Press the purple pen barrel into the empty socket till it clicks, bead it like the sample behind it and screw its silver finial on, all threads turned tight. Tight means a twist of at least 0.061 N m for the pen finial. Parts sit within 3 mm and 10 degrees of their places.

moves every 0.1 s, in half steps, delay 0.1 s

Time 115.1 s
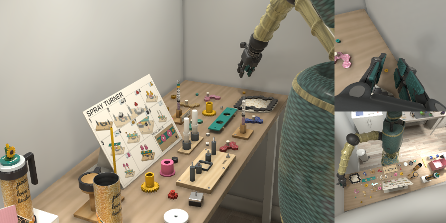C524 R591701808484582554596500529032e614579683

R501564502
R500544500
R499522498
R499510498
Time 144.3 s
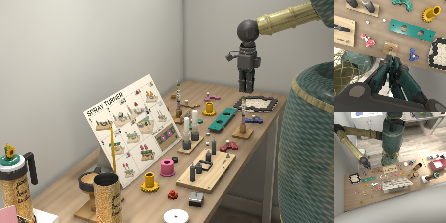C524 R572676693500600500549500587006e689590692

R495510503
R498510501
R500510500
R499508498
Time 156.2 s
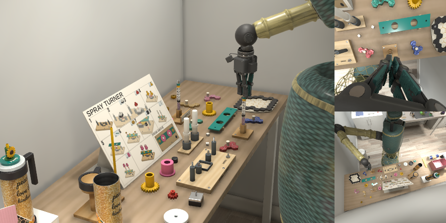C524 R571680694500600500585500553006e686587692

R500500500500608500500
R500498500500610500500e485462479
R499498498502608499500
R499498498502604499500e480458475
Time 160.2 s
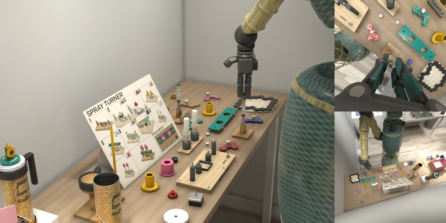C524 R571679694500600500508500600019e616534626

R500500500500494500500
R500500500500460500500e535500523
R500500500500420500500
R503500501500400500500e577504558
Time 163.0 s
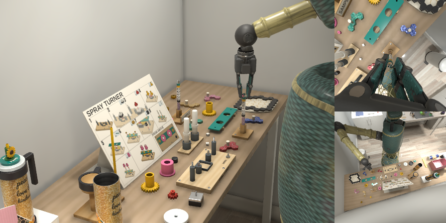C524 R571680694500600500600500502019e684582689

R499498498499398498500
R499500498499434498500
R499500498498476501500
hold
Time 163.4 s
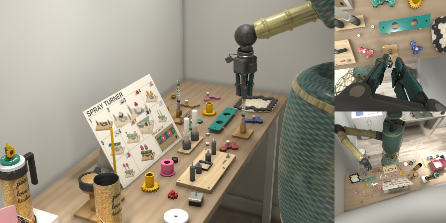C524 R571680694501600500577499564019e685588692

R500500500500500500481
hold
hold
hold
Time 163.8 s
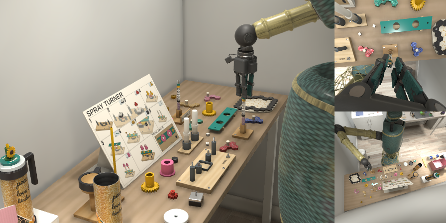C524 R571680694500600500576500565019e686588692

hold
hold
hold
hold
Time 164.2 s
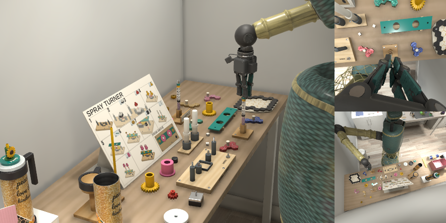C524 R571680694500600500576500565007e686588692

hold
hold
R499498498500544500500e498492497
R499498498500590500500
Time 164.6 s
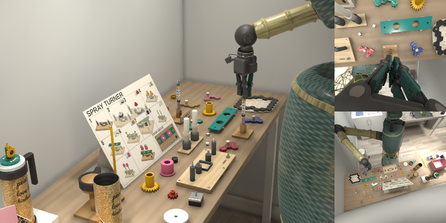C524 R571680694500600500578500562006e686588692

R499498498502608499500e490466483
R499498498502608499500
R500498500502608499500e486462481
R500498500500610500500
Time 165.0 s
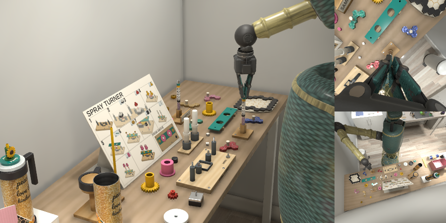C524 R571680694500600500599500488006e683582689

R500498500500608500500e483458475
R499498498502608499500
R499498498502610499500e476454472
R499498498502610499500
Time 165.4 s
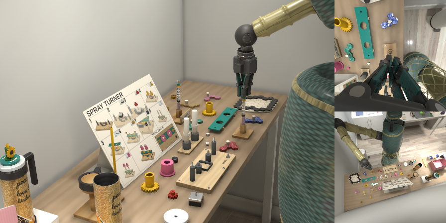C524 R571680694500600500560500420005e679573684

R500498500500608500500e470450467
R500498500500608500500e468450463
R499498498502608499500
R499498498502608499500e456446454
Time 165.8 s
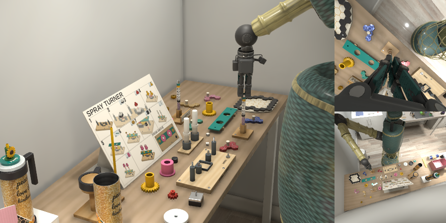C524 R571680694500600500483500401005e673562677

R499498498502610499500
R502498499500608500500e450448448
R501498497500608500500e446452446
R499498498500608500500
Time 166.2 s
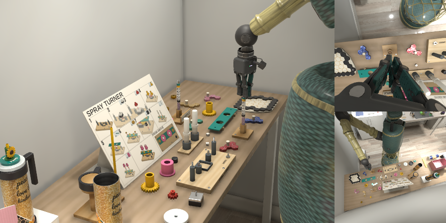C524 R571680694499600500417499444005e663551666

R499498498501608497500e433456440
R499498498501608497500
R499498498500608500500
R499498498500608500500e428468439
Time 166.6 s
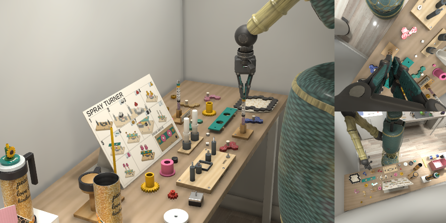C524 R571680694500600500402500522005e649541653

R499498498500608500500
R500498500500608500500e423478439
R499498498502608499500e423484439
R499498498501608497500
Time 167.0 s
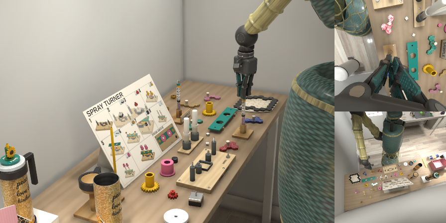C524 R571680694499600500449500586005e633535640

R499498498499608498500
R499498498500600500500e426500444
R499498498502562499500
R500498500500522500500
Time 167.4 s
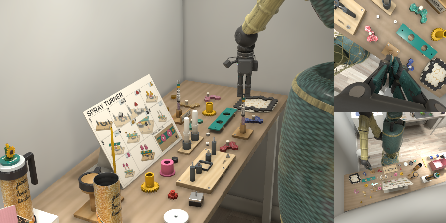C524 R571680694500600500521500598005e617534627

hold
hold
R499498498499500498513
hold
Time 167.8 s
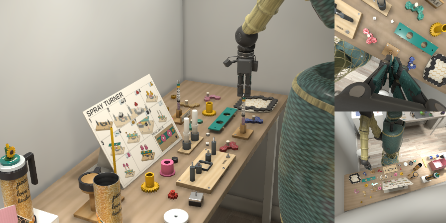C524 R571680694499600500525500597005e615534625

hold
hold
R502500499500496500500
R502500499500464500500
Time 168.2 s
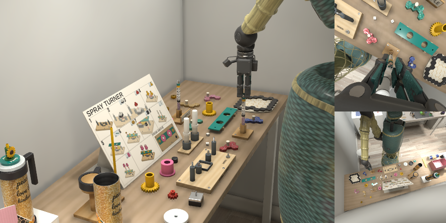C524 R571680694500600500525500597019e614534625

R500500500500424500500e559498544
R501500502500402500500
R501500502500396500500
R499498498498394501500e580510562
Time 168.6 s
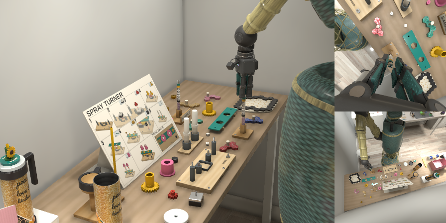C524 R571680694500600500469500595019e624534632

R499498498498394501500
R501500502498396501500e581522563
R500502500500396500500
R499500498500396500500e576532564
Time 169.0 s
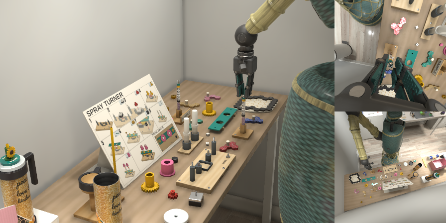C524 R571680694500600500411500545019e640537646

R499498498500394500500
R501500502498396501500
R501502502497396499500e566548563
R499500498499396498500
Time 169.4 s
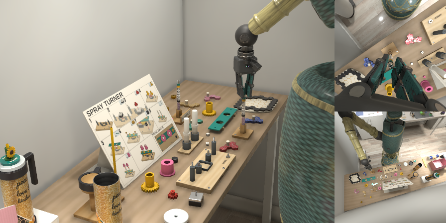C524 R571680694500600500405500469019e655545659

R499500498500396500500e558552556
R499498498498394501500
R500500500498394501500
R500502500498396501500e543554544
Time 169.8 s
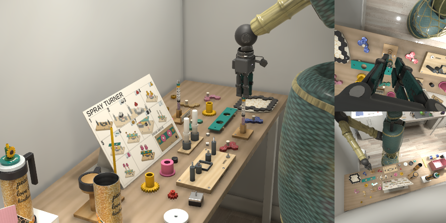C524 R571680694500600500455500411019e668556671

R499500498500396500500
R500500500499396498500e534554540
R500500500499394498500
R500500500498394501500
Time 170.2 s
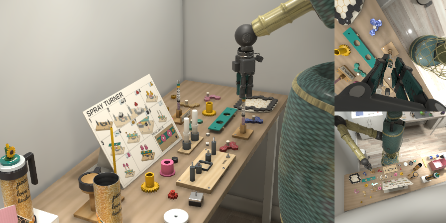C524 R571680694500600500531500405019e676567680

R499500498498394501500e525548529
R499500498500396500500
R498500501500396500500e518544526
R499500498500394500500
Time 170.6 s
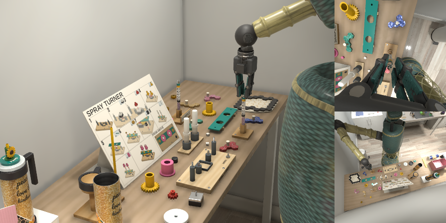C524 R571680694500600500589500455019e681577686

R499500498498394501500e515540521
R499500498497396499500
R500500500499398498500e510536517
R500500500500430500500
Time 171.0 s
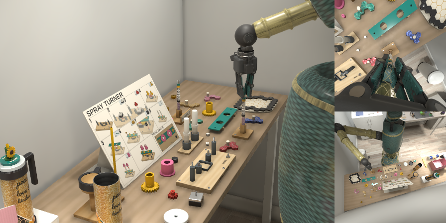C524 R571680694500600500595500531019e685585691

R500500500500472500500
hold
R498500497500500500481
R499500498
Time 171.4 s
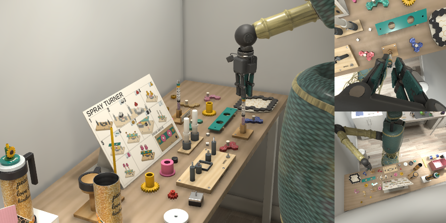C524 R571680694500600500586500551019e686588692

hold
hold
hold
hold
R499498498500544500500
